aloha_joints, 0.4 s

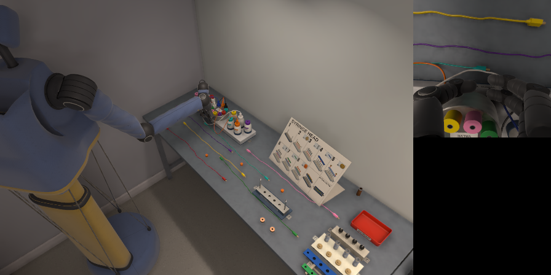R joints 27 4 46 79 -57 -109 -39, 735 -582 48, 1 1 -100, 63 77 1, 19, tips 0 -22 158, 15 20 160, -15 20 160. Torso joints 926. Base. Camera -764 -1083 1402, 67 24 -70, 23 -97 -10
[0.463, 0.065, 0.797, 1.387, -0.987, -1.901, -0.686, 0.13, 0.000, -0.022, 0.158, 0.015, 0.020, 0.160, -0.015, 0.020, 0.160, 0.926, 0.000, 0.000, 0.000]

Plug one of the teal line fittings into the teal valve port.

[0.404, 0.056, 0.802, 1.426, -0.976, -1.869, -0.653, 0.13, 0.000, -0.022, 0.158, 0.015, 0.020, 0.160, -0.015, 0.020, 0.160, 0.926, 0.000, 0.000, 0.000]
